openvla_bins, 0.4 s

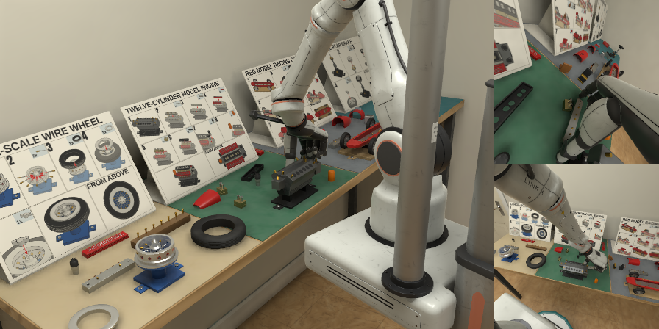R 165 18 1575, 4 92 38, 48 -35 80, 98, tips 21 -14 176, 22 149 176, 9 62 105, -14 57 94, -30 55 85. Base. Camera 641, -5 -92 -38

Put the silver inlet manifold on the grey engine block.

128 123 126 128 128 128 125 128 141 129 128 112 130 128 128 128 128 128 128 128 128 128 128 128 128
